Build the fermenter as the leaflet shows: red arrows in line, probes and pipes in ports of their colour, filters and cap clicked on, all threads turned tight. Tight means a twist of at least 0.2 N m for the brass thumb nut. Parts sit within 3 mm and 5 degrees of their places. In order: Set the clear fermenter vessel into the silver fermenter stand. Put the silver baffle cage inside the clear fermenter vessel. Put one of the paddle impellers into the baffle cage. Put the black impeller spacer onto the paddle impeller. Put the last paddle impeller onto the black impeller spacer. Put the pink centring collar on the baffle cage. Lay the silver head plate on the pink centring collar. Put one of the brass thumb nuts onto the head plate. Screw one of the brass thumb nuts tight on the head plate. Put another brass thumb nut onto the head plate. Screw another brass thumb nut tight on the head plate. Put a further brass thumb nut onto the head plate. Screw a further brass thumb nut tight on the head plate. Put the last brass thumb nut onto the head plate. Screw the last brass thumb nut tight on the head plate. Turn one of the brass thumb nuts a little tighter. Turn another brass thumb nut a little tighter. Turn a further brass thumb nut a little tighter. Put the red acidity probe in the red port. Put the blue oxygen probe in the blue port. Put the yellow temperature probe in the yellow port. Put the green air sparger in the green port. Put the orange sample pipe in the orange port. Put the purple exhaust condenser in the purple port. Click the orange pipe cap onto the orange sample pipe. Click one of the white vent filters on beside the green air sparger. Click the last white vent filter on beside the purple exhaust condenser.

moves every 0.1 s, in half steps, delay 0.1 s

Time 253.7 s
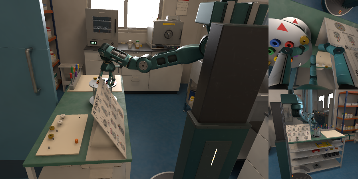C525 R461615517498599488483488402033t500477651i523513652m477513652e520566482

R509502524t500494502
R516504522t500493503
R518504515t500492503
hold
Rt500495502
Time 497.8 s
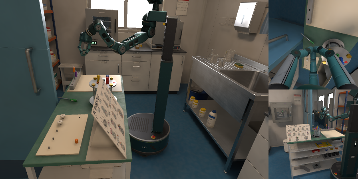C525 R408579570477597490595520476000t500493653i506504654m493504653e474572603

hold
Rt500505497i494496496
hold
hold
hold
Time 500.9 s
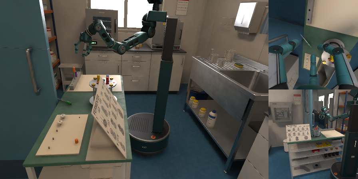C525 R408579570477597490595520476051t500445653i520512652m480512652e474573603

hold
R515492509498500501500
R532486520495500503500
R555500538493500507500
R575522552491498508500
R588536560489498512500
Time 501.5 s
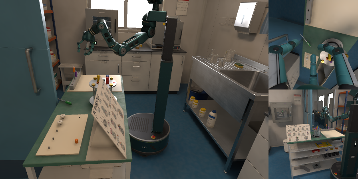C525 R416579575474595486594522475051t500445653i520512652m480512652e478583606

R592536563487500513500
R588538560485500517500
R579540554486500516500
R555536538493498504500
R530526521503500493500
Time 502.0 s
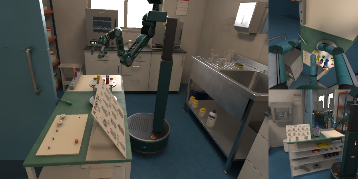C525 R435587589462589475591531473051t500445653i520512652m480512652e490603615

R509514506506500491500
hold
R500502500
R501500502
hold
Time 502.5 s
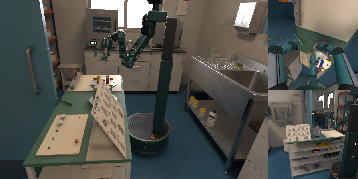C525 R439591591465591476592529474051t500445653i520512652m480512652e492605616

hold
R499496498
R499482498e498482501
R500466500e501466502
R501460502e502460503
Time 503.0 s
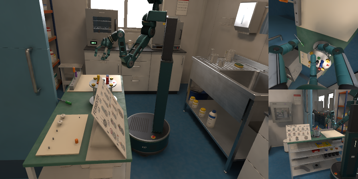C525 R439590591465591477592529474051t500445653i520512652m480512652e492604616

R501470502e501470502
R500484500e498484501
hold
hold
hold
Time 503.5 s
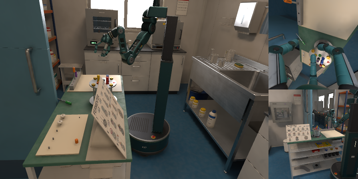C525 R439583591465591476592529473051t500445653i520512652m480512652e492598616

hold
hold
B500500495
B500500486
B500500474
R499500503 B500500463
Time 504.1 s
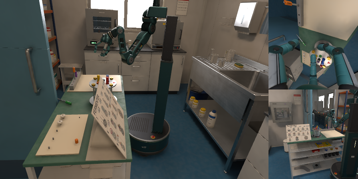C525 R438583594464591477591529471051t500445653i520512652m480512652e492598617

B500500454
R498500504 B500500445
R500500503 B500500437
B500500430
B500500424
